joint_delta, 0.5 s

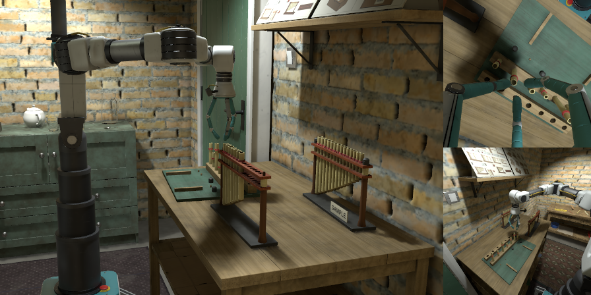R joints 98 44 -99 114 93 -84 -24, 541 -155 1011, 0 1 -100, -6 100 1, 26, tips 0 -19 199, 17 10 200, -17 10 199. Torso joints 412. Base. Camera 66 -1854 1333, 26 94 -20, 96 -26 1

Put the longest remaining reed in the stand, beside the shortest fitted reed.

R466313500405481521595499t500500500i500500500m500500500 T498 B500500500
